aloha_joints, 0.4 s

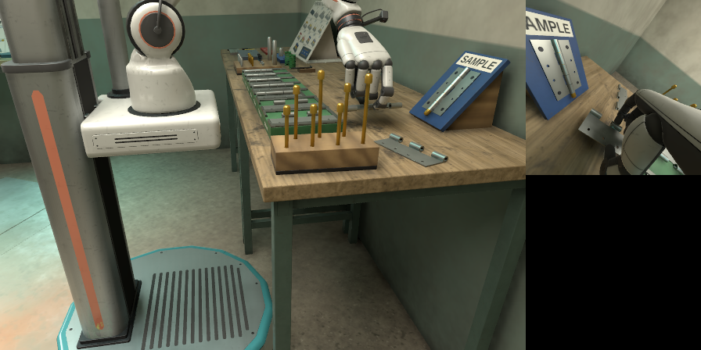R joints -10 18 117 -65 68 108, 564 -45 861, 3 -3 -100, 8 -100 3, 28, tips 22 31 158, 23 100 157, 9 61 92, -14 58 82, -30 58 74. Torso joints 471. Base. Camera 165 -906 1118, 13 89 -43, 99 -16 -2
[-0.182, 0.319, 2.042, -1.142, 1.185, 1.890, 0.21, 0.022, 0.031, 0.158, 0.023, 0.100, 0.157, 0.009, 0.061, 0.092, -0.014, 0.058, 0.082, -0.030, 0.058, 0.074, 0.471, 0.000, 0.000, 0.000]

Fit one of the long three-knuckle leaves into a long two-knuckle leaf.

[-0.277, 0.207, 2.071, -1.033, 1.308, 1.841, 0.10, 0.024, 0.052, 0.150, 0.026, 0.083, 0.151, 0.009, 0.063, 0.090, -0.015, 0.060, 0.080, -0.030, 0.059, 0.073, 0.471, 0.000, 0.000, 0.000]
